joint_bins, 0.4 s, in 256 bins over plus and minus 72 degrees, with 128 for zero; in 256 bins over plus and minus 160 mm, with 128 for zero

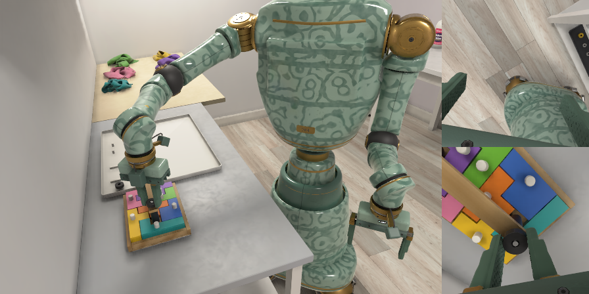R joints 79 30 -69 59 -146 109 159, 621 -274 865, 1 0 -100, -20 98 -1, 27. L joints 11 -3 5 105 48 -137 45, 401 254 710, 0 0 -100, 0 -100 0, 110. Torso joints 293. Base. Camera 1073 196 1373, -75 -42 -51, -45 89 -7

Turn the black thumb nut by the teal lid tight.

130 128 124 128 132 126 109 85 128 128 128 128 128 128 128 255 128 128 128 128
